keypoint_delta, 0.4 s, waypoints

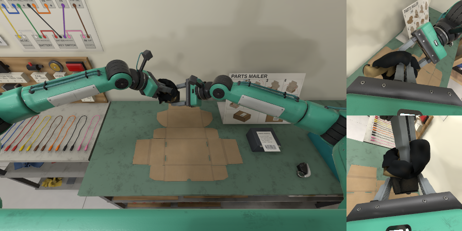R 6 448 483, -80 51 33, 1 -54 84, 63. L -21 398 471, 72 59 37, 47 -1 -88, 3. Base. Head 0 50. Camera 738, 0 77 64, 100 0 0

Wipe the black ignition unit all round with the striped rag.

R499498498498493507497502490 L504511485498501504502501496 B500500500
